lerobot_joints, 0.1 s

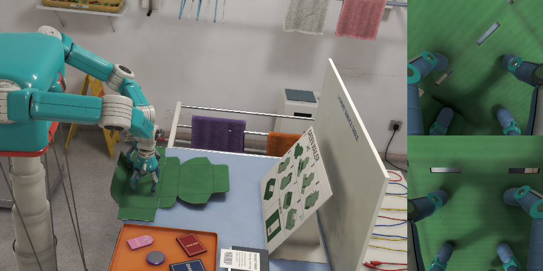R joints 90 23 -113 83 98 -50 -57, 439 -73 15, 0 0 -100, -66 75 0, 78, tips 0 -45 123, 47 0 123, 0 46 123, -46 0 123. L joints 60 19 -68 84 61 -89 -112, 425 44 24, 0 1 -100, 100 -7 0, 78, tips 0 46 123, 45 0 123, 0 -46 123, -46 0 123. Torso joints 561. Base. Camera 481 -1591 1087, 9 87 -49, 99 -5 9
{"right_j1.pos": 90.4, "right_j2.pos": 22.7, "right_j3.pos": -113.2, "right_j4.pos": 83.2, "right_j5.pos": 98.4, "right_j6.pos": -50.3, "right_j7.pos": -57.1, "right_grip.pos": 62, "right_thumb_x.pos": 0.0, "right_thumb_y.pos": -45.3, "right_thumb_z.pos": 123.0, "right_index_x.pos": 46.9, "right_index_y.pos": 0.0, "right_index_z.pos": 123.0, "right_middle_x.pos": 0.0, "right_middle_y.pos": 45.9, "right_middle_z.pos": 123.2, "right_ring_x.pos": -46.4, "right_ring_y.pos": 0.0, "right_ring_z.pos": 122.9, "left_j1.pos": 59.7, "left_j2.pos": 19.1, "left_j3.pos": -68.0, "left_j4.pos": 83.7, "left_j5.pos": 61.4, "left_j6.pos": -88.7, "left_j7.pos": -112.2, "left_grip.pos": 62, "left_thumb_x.pos": 0.0, "left_thumb_y.pos": 45.6, "left_thumb_z.pos": 123.5, "left_index_x.pos": 45.5, "left_index_y.pos": 0.0, "left_index_z.pos": 123.0, "left_middle_x.pos": 0.0, "left_middle_y.pos": -46.0, "left_middle_z.pos": 123.0, "left_ring_x.pos": -45.6, "left_ring_y.pos": 0.0, "left_ring_z.pos": 122.9, "t1.pos": 560.5, "forward.pos": 0.0, "left.pos": 0.0, "turn_left.pos": 0.0}

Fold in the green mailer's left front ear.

{"right_j1.pos": 89.0, "right_j2.pos": 21.2, "right_j3.pos": -114.6, "right_j4.pos": 82.0, "right_j5.pos": 96.5, "right_j6.pos": -48.7, "right_j7.pos": -55.7, "right_grip.pos": 60, "right_thumb_x.pos": 0.0, "right_thumb_y.pos": -45.0, "right_thumb_z.pos": 123.0, "right_index_x.pos": 36.9, "right_index_y.pos": 0.0, "right_index_z.pos": 124.1, "right_middle_x.pos": 0.0, "right_middle_y.pos": 43.9, "right_middle_z.pos": 123.2, "right_ring_x.pos": -40.4, "right_ring_y.pos": 0.0, "right_ring_z.pos": 123.9, "left_j1.pos": 60.4, "left_j2.pos": 20.5, "left_j3.pos": -67.1, "left_j4.pos": 84.2, "left_j5.pos": 62.6, "left_j6.pos": -89.3, "left_j7.pos": -113.2, "left_grip.pos": 63, "left_thumb_x.pos": 0.0, "left_thumb_y.pos": 45.8, "left_thumb_z.pos": 123.5, "left_index_x.pos": 46.0, "left_index_y.pos": 0.0, "left_index_z.pos": 123.0, "left_middle_x.pos": 0.0, "left_middle_y.pos": -47.9, "left_middle_z.pos": 123.0, "left_ring_x.pos": -45.3, "left_ring_y.pos": 0.0, "left_ring_z.pos": 122.9, "t1.pos": 559.8, "forward.pos": 0.0, "left.pos": 0.0, "turn_left.pos": 0.0}
